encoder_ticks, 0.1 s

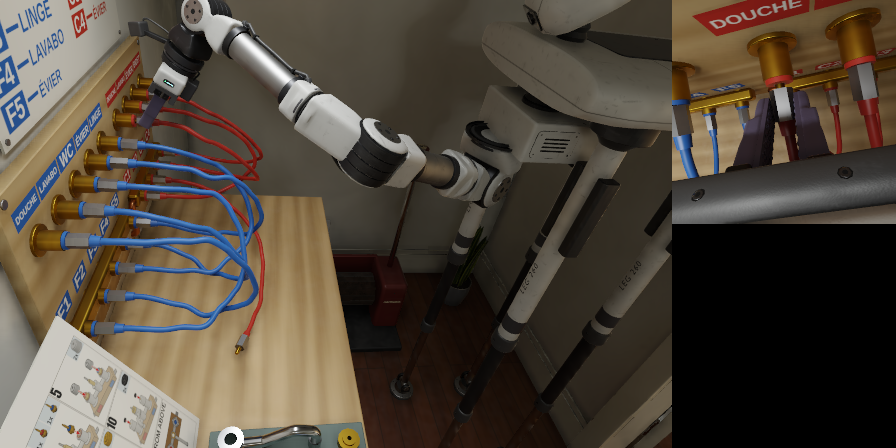R joints -31 109 74 68 -82 -87 -38, 931 -55 338, 53 -1 -85, -2 -100 -1, 18. Torso joints 641. Camera 738 754 709, -19 -78 -60, -98 15 12
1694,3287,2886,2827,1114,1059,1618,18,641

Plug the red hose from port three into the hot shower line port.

1711,3282,2892,2798,1124,1071,1632,0,641
